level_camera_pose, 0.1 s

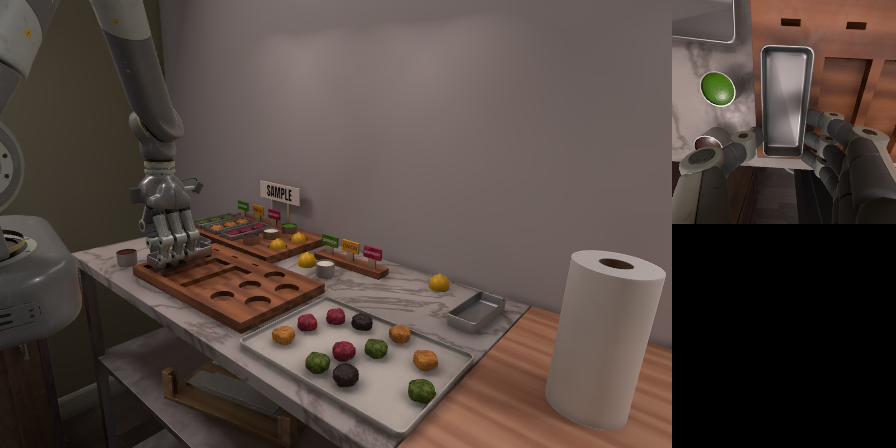R -370 342 900, -2 100 -2, 77 1 -64, 49, tips 0 -38 175, 30 35 178, 0 35 178, -30 36 178. Base. Camera 392, 1 28 96, 100 -3 0
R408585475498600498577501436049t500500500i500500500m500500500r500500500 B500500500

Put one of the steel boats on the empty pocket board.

R408586474496600500577503436035t500525493i500485497m500485497r500486497
